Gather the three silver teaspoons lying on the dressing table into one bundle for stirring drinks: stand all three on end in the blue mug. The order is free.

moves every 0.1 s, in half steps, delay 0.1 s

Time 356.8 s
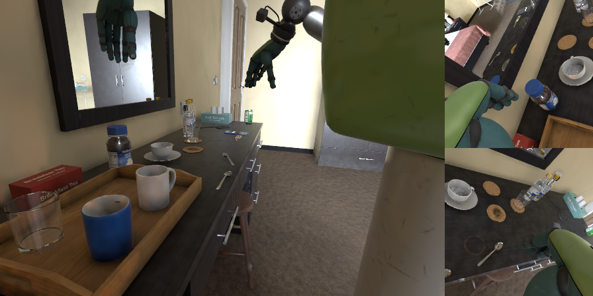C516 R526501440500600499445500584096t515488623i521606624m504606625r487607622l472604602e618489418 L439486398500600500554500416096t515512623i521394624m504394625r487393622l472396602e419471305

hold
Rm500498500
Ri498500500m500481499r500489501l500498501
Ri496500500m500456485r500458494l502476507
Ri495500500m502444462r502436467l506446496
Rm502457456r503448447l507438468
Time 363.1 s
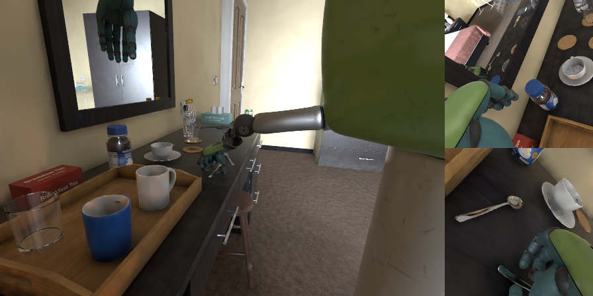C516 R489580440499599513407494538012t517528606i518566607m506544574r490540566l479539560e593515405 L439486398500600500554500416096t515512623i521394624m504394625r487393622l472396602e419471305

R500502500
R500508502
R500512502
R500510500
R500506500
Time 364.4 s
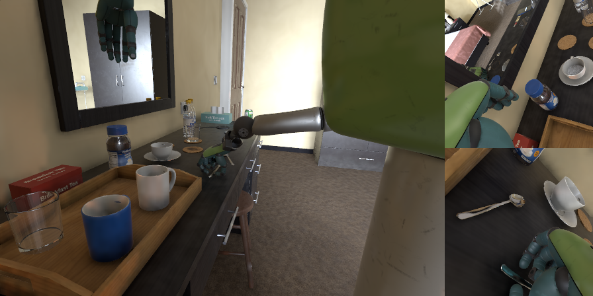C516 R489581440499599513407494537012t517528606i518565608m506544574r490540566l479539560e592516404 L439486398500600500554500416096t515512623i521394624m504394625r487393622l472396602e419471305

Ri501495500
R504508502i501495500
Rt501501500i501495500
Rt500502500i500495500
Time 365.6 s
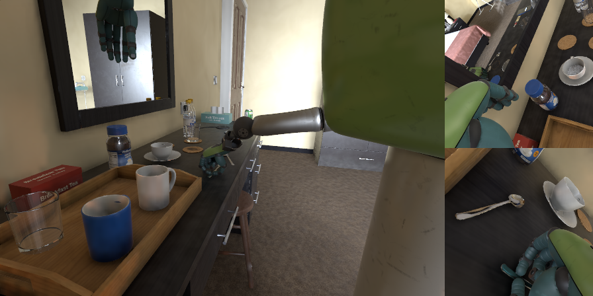C516 R488582440499599513407494537000t517535605i519554607m506544573r490540565l479539559e592516404 L439486398500600500554500416096t515512623i521394624m504394625r487393622l472396602e419471305

Rm500500497l500501498
hold
Rm500500498r500501498
hold
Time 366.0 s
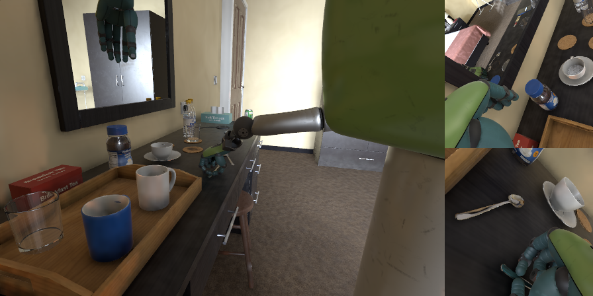C516 R488581440499599513408494537000t518535606i520554607m506544569r490540561l479540555e592516404 L439486398500600500554500416096t515512623i521394624m504394625r487393622l472396602e419471305

hold
R504504500496500500500
R504496500490500502500
R504486502482500506500
R504476504476498508500l500500499
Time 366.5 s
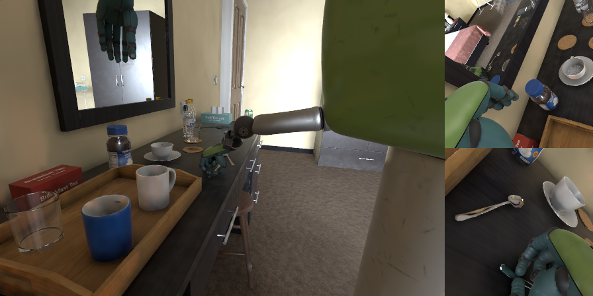C516 R489581440498600509408494538000t518536606i520554608m506544568r490541561l479540555e592515405 L439486398500600500554500416096t515512623i521394624m504394625r487393622l472396602e419471305

R504468506470498512500t500504499i500496498m500500499
R504464508466498514500t500505498i500495497r500501498
R506464510464498512500m500501498l500501498
R506464508464496512500
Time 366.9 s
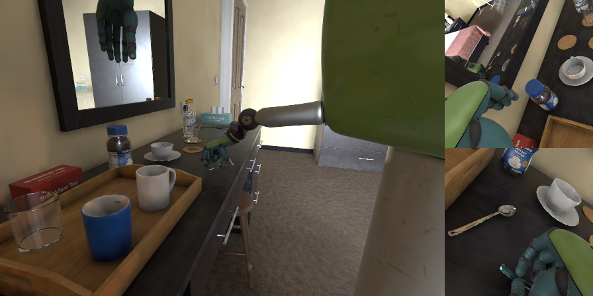C516 R489575441489599488408495538000t517536606i519554608m506544567r490541560l478540554e594512407 L439486398500600500554500416096t515512623i521394624m504394625r487393622l472396602e419471305

R506462510462496512500i501494497m500501497r500501498
R508458512462494512500
R506456512464494512500
R504450506468494510500
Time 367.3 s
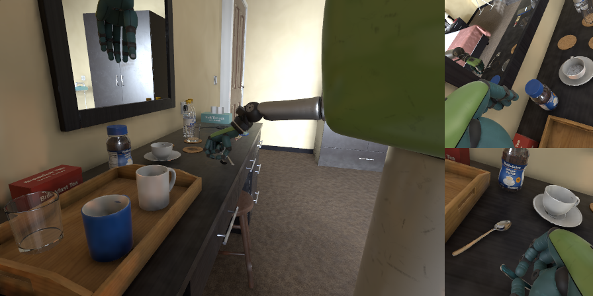C516 R491566442482590461407496536000t517536606i519553608m506545565r490542558l478541553e592510408 L439486398500600500554500416096t515512623i521394624m504394625r487393622l472396602e419471305

R500440494472494508500
R494430478476494506500
R486424462480494504500i501494496r500500499l500501499
R478424446482494504500
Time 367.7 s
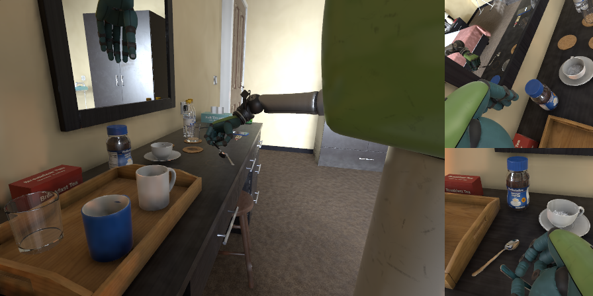C516 R490553440478578442405497532000t517536606i519553608m506545564r490543557l478541553e590508410 L439486398500600500554500416096t515512623i521394624m504394625r487393622l472396602e419471305

R471426432484496504500e512494506
R467434422484496504500t501506497m500500499e508496504
R465444418484496504500
R463452414484496504500
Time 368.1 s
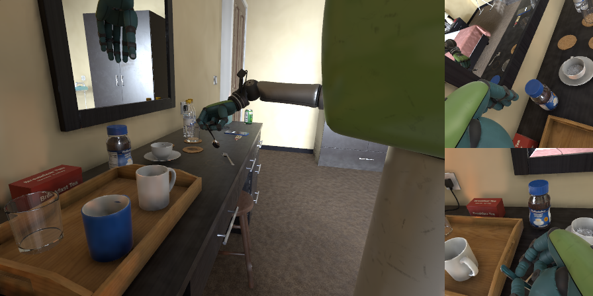C516 R484536425478570432404498529000t517536606i519553608m506545564r490543557l478542552e592506411 L439486398500600500554500416096t515512623i521394624m504394625r487393622l472396602e419471305

R461456410484494504500
R459460408486494502500
R457464404488494502500
R459470402490496502500e476506492
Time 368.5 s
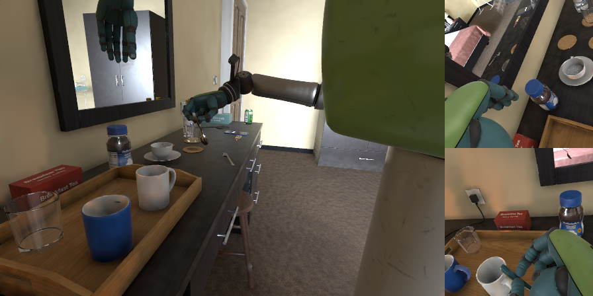C516 R476526406479561424403499526000t517536606i519553608m506545563r490543557l478542552e589508409 L439486398500600500554500416096t515512623i521394624m504394625r487393622l472396602e419471305

R459478402494496502500
R457480400496496500500
R457482398498494500500
R457486400
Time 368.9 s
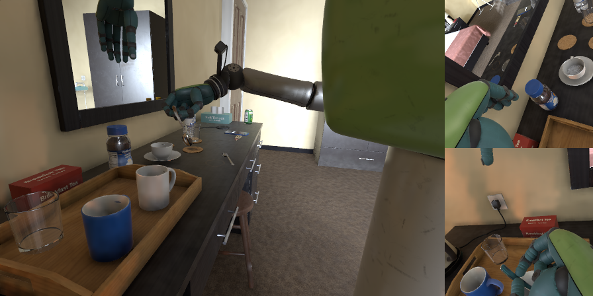C516 R467520384481557420403499522000t517536606i519553608m506545563r490543557l478542552e583510407 L439486398500600500554500416096t515512623i521394624m504394625r487393622l472396602e419471305

R457490400500496500500
R459494400500496500500e450496482
R459496398500496500500
R459502400500496500500
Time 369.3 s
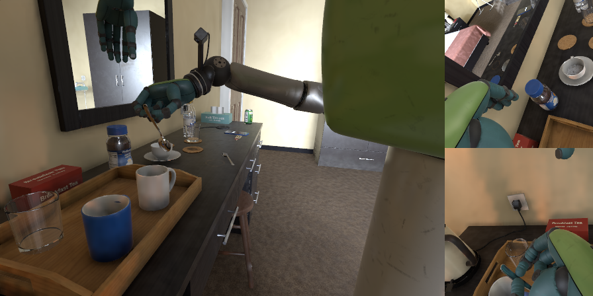C516 R458518361485557419402499518000t517536606i519553608m506545563r490543557l478542552e573510403 L439486398500600500554500416096t515512623i521394624m504394625r487393622l472396602e419471305

R457510400500496500500
R461516408500496500500e446492472
R465522414500496500500e450470490
R474522436500496500500e458462500
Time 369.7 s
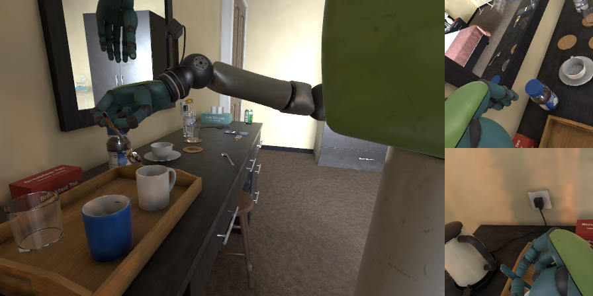C516 R449520339488557419401500515000t517536606i519553608m506545563r490543557l478542552e560510397 L439486398500600500554500416096t515512623i521394624m504394625r487393622l472396602e419471305

R482518454e468466502
R490512476t500506497i501493495e482478502
R496506492
hold
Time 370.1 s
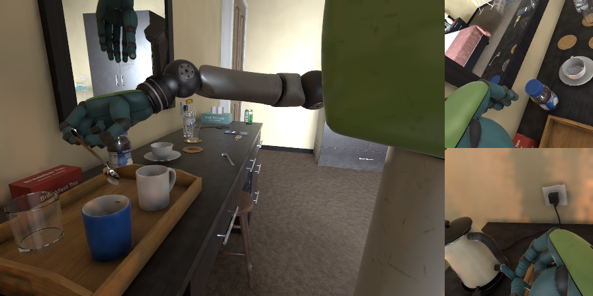C516 R445524329489557418401500513000t517536606i519553608m506545563r490543557l478542552e554503397 L439486398500600500554500416096t515512623i521394624m504394625r487393622l472396602e419471305

hold
R500502500496498502500
R498506500492498506500e504510498
R498518500490498508500e506514494
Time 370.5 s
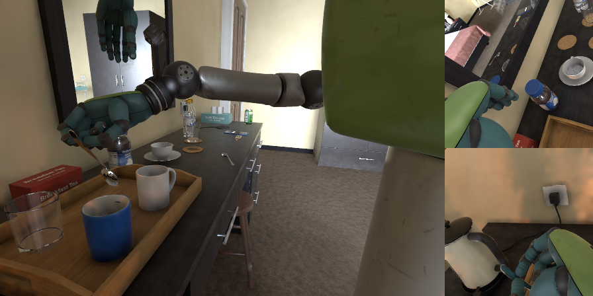C516 R445524329489556418401499512000t517536606i519553608m506545563r490543557l478542552e554504396 L439486398500600500554500416096t515512623i521394624m504394625r487393622l472396602e419471305

R498530502488496508500e506522488
R496544506492498506500e504526484
R494554508e504530478
R492556510498500500500e500528476
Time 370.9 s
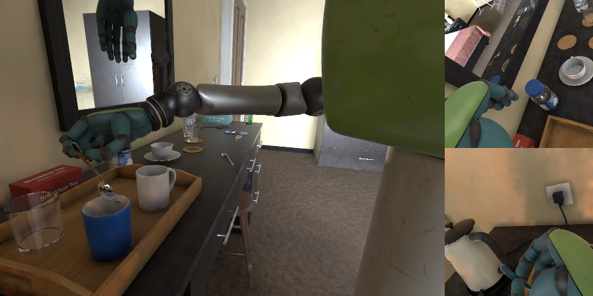C516 R444530329488549414401495511000t517536606i519553608m506545563r490543557l478542552e555508394 L439486398500600500554500416096t515512623i521394624m504394625r487393622l472396602e419471305

R492556514e496518480
R494546514500500500500e498512486
R498538510e500514486
R500526504
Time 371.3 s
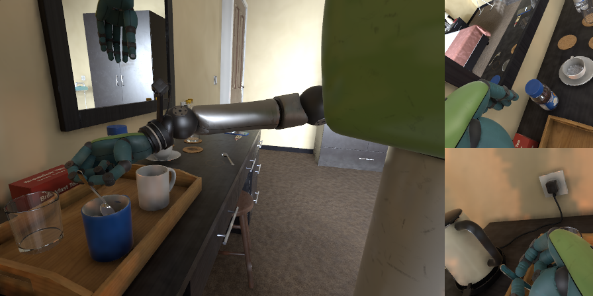C516 R442542332488549413401495511000t517536606i519553608m506545563r490543557l478542552e555513390 L439486398500600500554500416096t515512623i521394624m504394625r487393622l472396602e419471305

R500516502t500505498i501494496l500500499
R498506502t500502499i500498499l500500499
Rt500499500i500501500l500500501
R500500500t500498500i500502500l500500501
